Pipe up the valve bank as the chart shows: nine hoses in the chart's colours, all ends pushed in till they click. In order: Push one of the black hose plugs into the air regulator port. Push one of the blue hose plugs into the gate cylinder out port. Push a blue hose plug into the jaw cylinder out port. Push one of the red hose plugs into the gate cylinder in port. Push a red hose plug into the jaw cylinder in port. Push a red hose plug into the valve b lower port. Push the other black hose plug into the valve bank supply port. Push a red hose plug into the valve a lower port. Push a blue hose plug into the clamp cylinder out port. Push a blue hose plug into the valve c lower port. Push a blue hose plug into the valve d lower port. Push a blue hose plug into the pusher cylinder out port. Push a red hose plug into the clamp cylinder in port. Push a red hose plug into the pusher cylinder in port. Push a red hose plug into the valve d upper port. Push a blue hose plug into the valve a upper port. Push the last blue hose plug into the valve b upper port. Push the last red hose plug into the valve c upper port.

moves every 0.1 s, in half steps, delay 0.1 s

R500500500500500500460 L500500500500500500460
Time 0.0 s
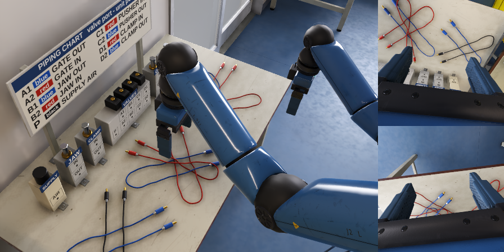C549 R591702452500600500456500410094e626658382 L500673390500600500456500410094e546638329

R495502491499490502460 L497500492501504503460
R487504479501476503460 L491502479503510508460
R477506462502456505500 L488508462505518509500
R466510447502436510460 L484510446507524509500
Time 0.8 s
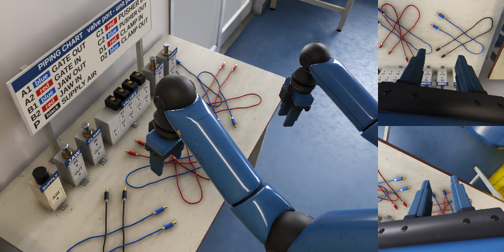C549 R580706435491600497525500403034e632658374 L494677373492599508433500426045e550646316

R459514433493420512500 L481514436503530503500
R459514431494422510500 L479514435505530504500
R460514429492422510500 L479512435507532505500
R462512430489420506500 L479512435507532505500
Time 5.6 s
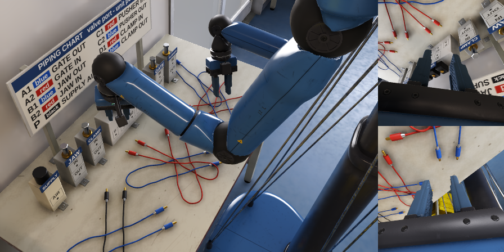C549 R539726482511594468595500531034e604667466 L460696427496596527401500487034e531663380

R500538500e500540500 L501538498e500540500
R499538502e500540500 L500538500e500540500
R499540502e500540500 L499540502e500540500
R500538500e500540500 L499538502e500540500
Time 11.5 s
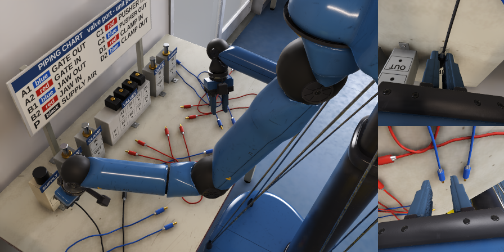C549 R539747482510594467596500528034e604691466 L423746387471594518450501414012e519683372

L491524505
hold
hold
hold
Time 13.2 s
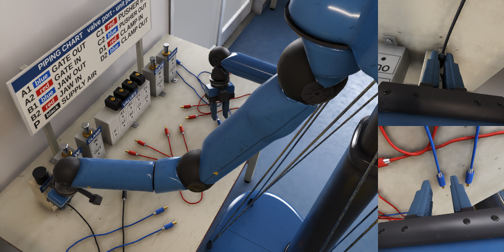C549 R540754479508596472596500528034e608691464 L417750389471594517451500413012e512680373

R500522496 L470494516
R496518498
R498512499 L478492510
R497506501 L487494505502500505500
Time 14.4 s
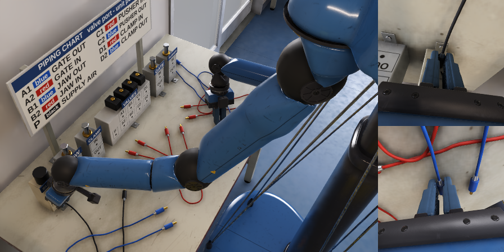C549 R540758479508596472596500528012e608691464 L416750390471594517451500413012e512680373

hold
hold
L500500500500500500500
hold
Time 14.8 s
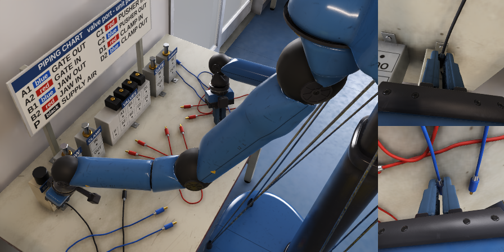C549 R540758479508596472596500528012e608691464 L416750390471594517451500413012e512680373

hold
hold
R502476501 L500500500500500500522
R499448502500504500500
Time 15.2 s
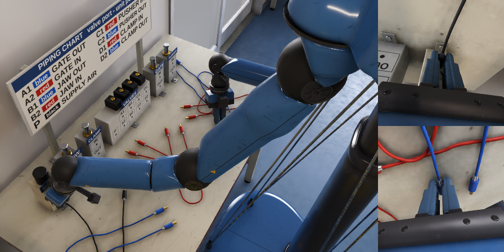C549 R540758479508596472596500528012e608691464 L416750390471594516451500413012e512680373

R486426507500520500500
R472418516498540499500 L503496499
R458446524496562498500 L509476495
R448478531496578498500 L521456491500504500500
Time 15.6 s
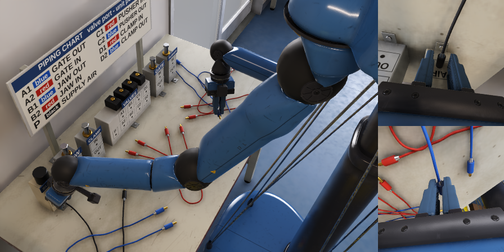C549 R537744481503596471599501512012e607691464 L416750390471594517451500413034e512680373

R444492535498584499500 L546444489500524500500
R443494537499586502500 L568446487500546500500
R443494537499586502500 L578466494500566500500
R443494537499584502500 L580490501501580498500
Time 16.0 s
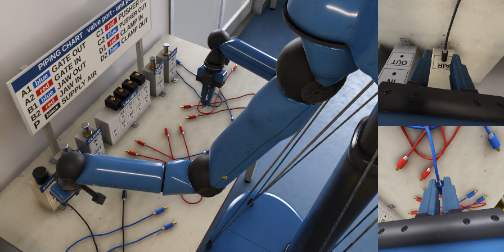C549 R524740488485595473587500451012e603691466 L426739387474594521436500423034e521684371

R444496540499584502500 L579502503499586497500
R444496542499586502500 L579504503498586499500
R446494541499586502500 L579504503500586500500
R449494539501584503500 L580502501499586497500
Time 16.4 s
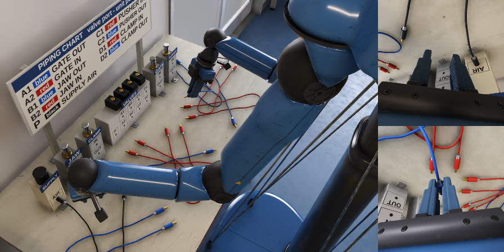C549 R512739497471595487539500408012e600690468 L443738388491594532403499475034e528687370

R451494540501584503500 L581502497492586499500
R451498540501584503500 L578502494488586504500
R448522541501572503500 L576502495488584504500
R449548539501554503500 L574506494490582504500
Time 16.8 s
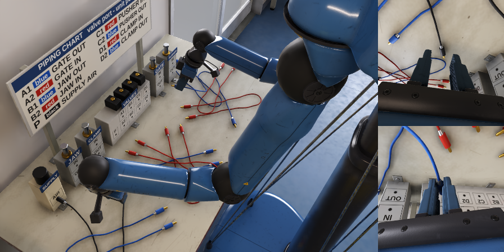C549 R500739506468594508475500403012e592689470 L461738387510596526408499540034e534689370

R463554526499530502500 L580520496495574502500
R479544513 L583534498501560498500
R493524506 L568538498506534490500
L546534500511512485500
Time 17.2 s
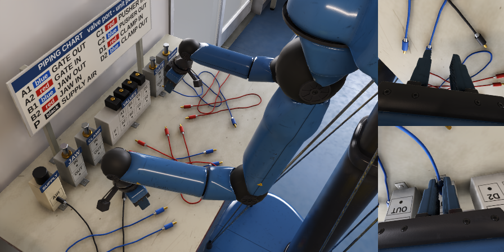C549 R491749512470594516451500413012e583687473 L478742386519597513443500582034e546691371

R500500500 L522518500
hold
L499500502
L500500500501500498500
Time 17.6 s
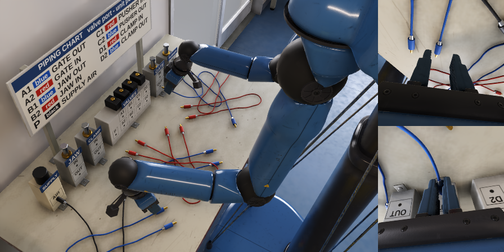C549 R491750512470594516451500413012e583687474 L484747386526595516448500585034e549691370

hold
hold
hold
hold
hold
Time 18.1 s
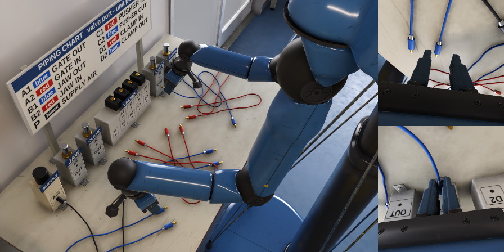C549 R491750512470594516451500413012e583687474 L484747386527595517448500585034e548691370

hold
hold
R494498504 L503508499
R488498508 L507516499500502500500
R483498510 L509522499500504500500
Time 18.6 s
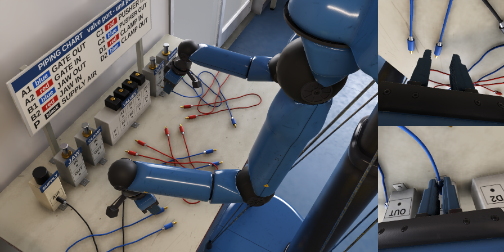C549 R490750513470594516451500413012e582687474 L485748386527595517448500585034e548691370

R480500511 L509524499
R478498510501500503500 L511524500500502500500
R475498513502500505500 L508526501500502500500
R474496515504500506500 L504524502
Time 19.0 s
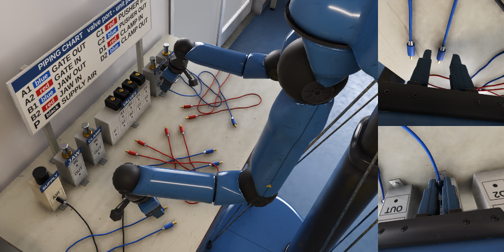C549 R488750515471594516451500413012e578685476 L487754386528595516450500587034e550691370

R472494516 L501520503
R474494515 L500516504
R478492510 L498512504
R489494506502500505500
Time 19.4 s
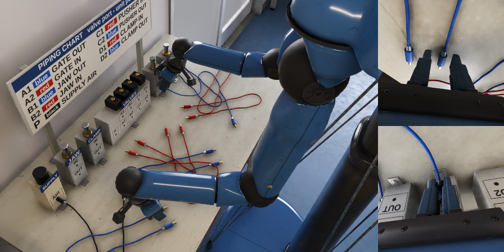C549 R487750515471594516451500413012e577684476 L488757386527595516450500587034e550691370

R497496501501500503500
R498496499 L497500501500500500473
L500500500
hold
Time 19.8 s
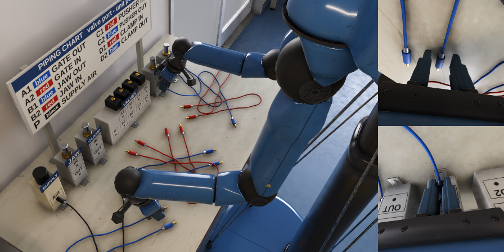C549 R487750515471594516451500413012e577685476 L487758387528595516450500587034e550691370

hold
hold
hold
hold
hold
